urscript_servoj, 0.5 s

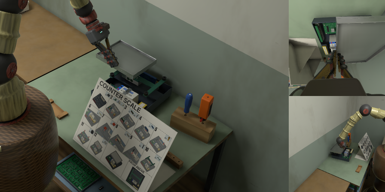R joints 2 29 35 85 -51 53 -36, 578 -186 201, -13 -62 -77, 96 -27 5, 3. Torso joints 409. Base. Camera -845 -790 1367, 72 22 -66, 36 -93 8
servoj([0.0265, 0.5010, 0.6073, 1.4806, -0.8907, 0.9277, -0.6209])
rq_move(250)
set_torso([0.409])
set_base([0.000, 0.000, 0.0000])

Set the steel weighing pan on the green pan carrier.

servoj([0.1596, 0.4929, 0.6770, 1.5013, -1.0885, 0.8091, -0.5574])
rq_move(255)
set_base([0.000, 0.000, -0.0001])
